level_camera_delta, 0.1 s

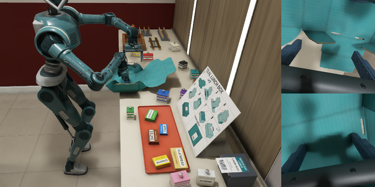R -66 841 1365, 26 97 2, 7 0 -100, 100. L -37 742 1536, 3 100 0, -100 3 -6, 110. Base. Camera 1678, 1 56 83, 100 -2 0

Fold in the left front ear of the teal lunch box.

R499510499499500501501 L501502500500499501500 B500500500
